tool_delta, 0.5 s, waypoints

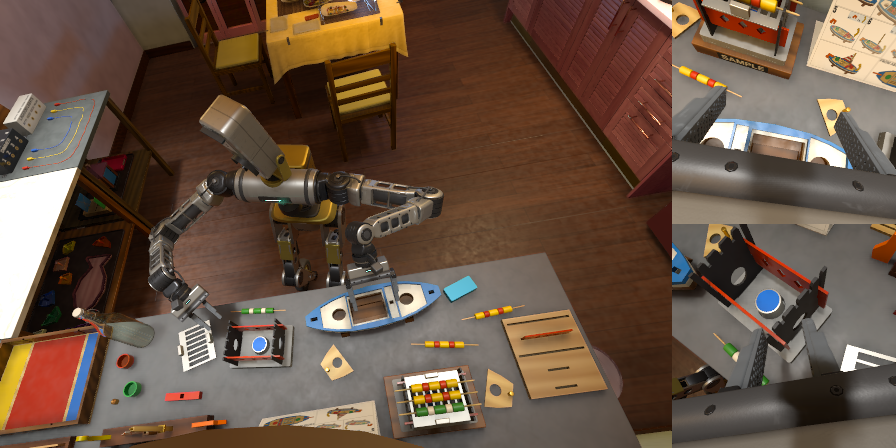R -560 1033 295, 53 72 -45, -64 0 -76, 36. L -26 942 307, 13 73 -67, -98 0 -19, 110. Base. Camera 1226, -13 85 52, 99 15 0

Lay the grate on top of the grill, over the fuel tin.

R448553461468502532500 L500500500
